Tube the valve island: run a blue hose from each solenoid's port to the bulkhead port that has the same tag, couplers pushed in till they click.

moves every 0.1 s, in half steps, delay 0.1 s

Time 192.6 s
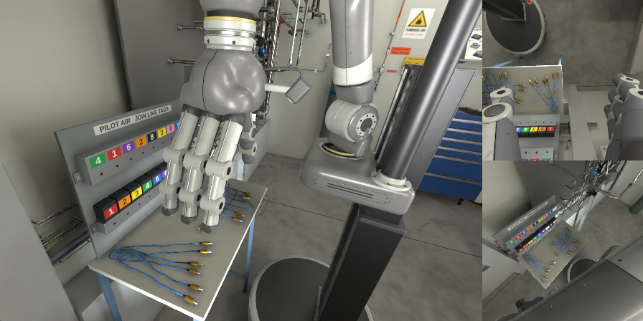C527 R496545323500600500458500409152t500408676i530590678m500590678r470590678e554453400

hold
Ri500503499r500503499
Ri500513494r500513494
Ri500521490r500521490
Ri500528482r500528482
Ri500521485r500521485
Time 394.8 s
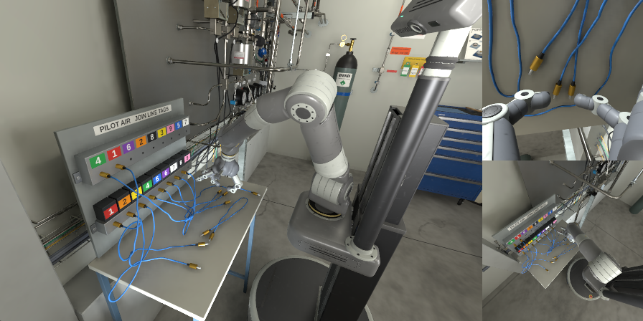C527 R487645462489598518408483535035t500470658i530624657m500528660r470625657e543524383

hold
hold
hold
R500510500t500504500m500495500
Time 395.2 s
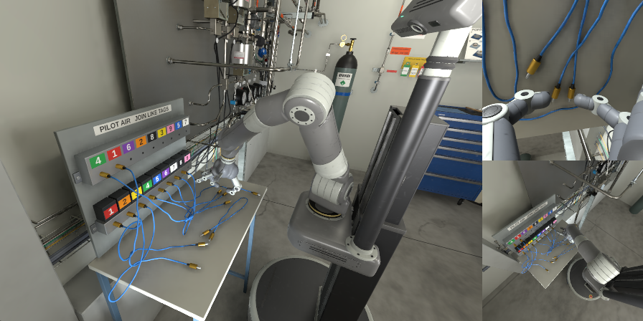C527 R486647462489597519408482535035t500470658i530624657m500528660r470625657e542525381

R500520500500502497500t500505500
R500524500m500495500
R500526500498502496500t500504500m500495500
R502526501m500495500
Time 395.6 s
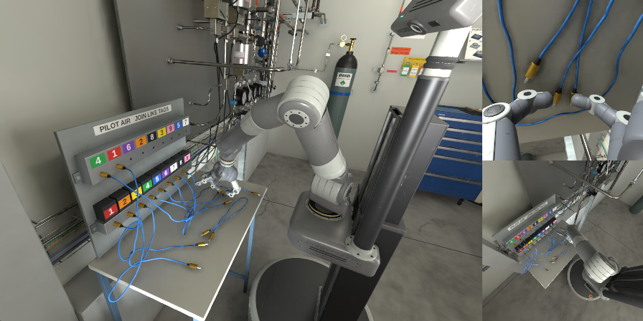C527 R486651462490598519408484536026t500474658i530624657m500523660r470625657e539527381

R500524500t500503500m500495500
R501516498t500504499m500495499
R500510500t500504499m500495500
Rt500504499m500495500
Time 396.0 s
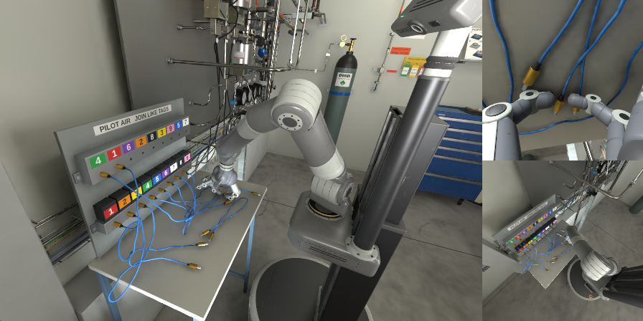C527 R486656462492598518408485537017t500477658i530624657m500518660r470625657e535529382

Rt500504500m500495500
Rt500504500m500495500
Rt500504500m500495500
Rt500504500m500495500
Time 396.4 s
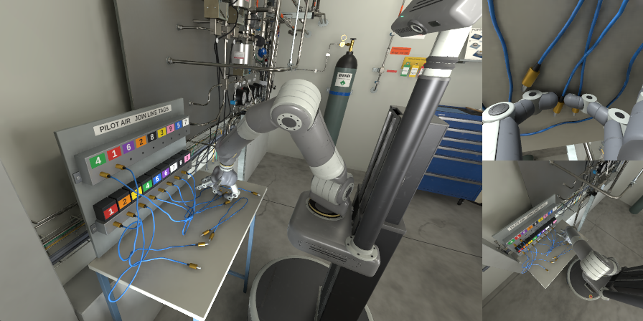C527 R486656462492598518408485537007t500481658i530624657m500512660r470625657e535529383

Rt500504500m500499500
Rt500502498i500499501m500496497r500499501
Rt500505496i500496504m500491494r500495504
R500498500t500507495i500492507m500487492r500491507
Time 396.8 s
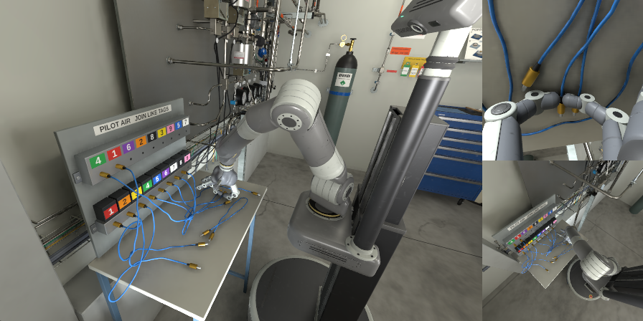C527 R486656462491598518408485537002t500484658i530623658m500509659r470624658e535529383

R500492500t500507495i500491507r500492507
R500484500t500508496i500492506m500488494r500492506
R500478500i500492506r500492506
R500474500t500508496i500492505r500492506
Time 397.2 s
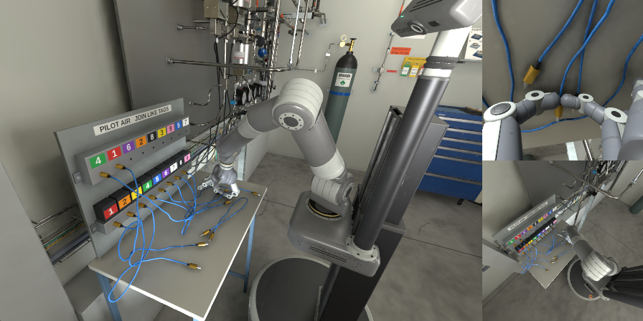C527 R486654462491598518408485537000t500485657i530614666m500507659r470615665e536529382

R500472500i500492505r500492505
R500482500i500493504r500493504
Ri500493504m500488493r500497502
Ri500493504r500495503
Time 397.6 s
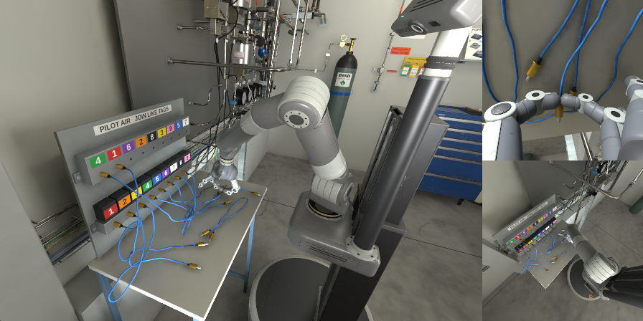C527 R486649462491598518408485537000t500485657i530605672m500507659r470605672e539527381

hold
R502496501i500495502r500497501
R508482506
R515464511500498500500i500497501r500499500e529480508
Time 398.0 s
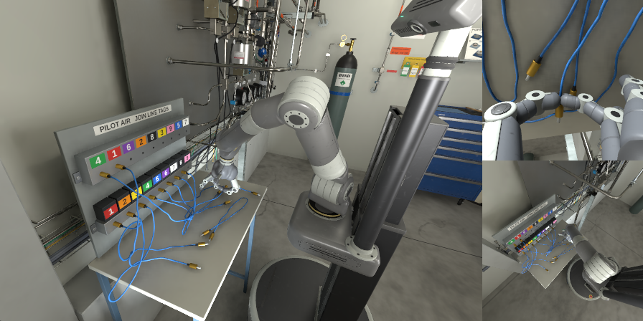C527 R487647463492598518408485537000t500485657i530598675m500507659r470601673e540527381

R522440514497494500500i500497501r500496502
R526420512493490502500
R520402497489478505500r500495502
R508398479484466505500e591450542
